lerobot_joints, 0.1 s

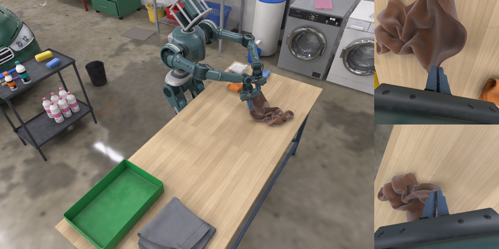R joints 98 18 -115 71 -91 63 -81, 614 -115 133, 30 -4 -95, -67 -72 -18, 6. L joints 83 20 -90 75 74 -79 -40, 576 81 122, 21 0 -98, -97 10 -21, 3. Torso joints 413. Base. Camera 1149 -1467 1350, -45 56 -69, 80 59 -4
{"right_j1.pos": 97.9, "right_j2.pos": 18.1, "right_j3.pos": -115.0, "right_j4.pos": 70.9, "right_j5.pos": -91.4, "right_j6.pos": 62.8, "right_j7.pos": -80.7, "right_grip.pos": 5, "left_j1.pos": 82.7, "left_j2.pos": 19.8, "left_j3.pos": -90.0, "left_j4.pos": 74.8, "left_j5.pos": 74.0, "left_j6.pos": -79.1, "left_j7.pos": -39.5, "left_grip.pos": 3, "t1.pos": 412.9, "forward.pos": 0.0, "left.pos": 0.0, "turn_left.pos": 0.0}

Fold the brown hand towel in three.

{"right_j1.pos": 99.2, "right_j2.pos": 20.5, "right_j3.pos": -114.8, "right_j4.pos": 74.2, "right_j5.pos": -92.0, "right_j6.pos": 62.2, "right_j7.pos": -76.7, "right_grip.pos": 7, "left_j1.pos": 83.3, "left_j2.pos": 20.6, "left_j3.pos": -89.7, "left_j4.pos": 77.1, "left_j5.pos": 73.0, "left_j6.pos": -79.1, "left_j7.pos": -37.3, "left_grip.pos": 0, "t1.pos": 412.9, "forward.pos": -0.1, "left.pos": 0.2, "turn_left.pos": 0.0}
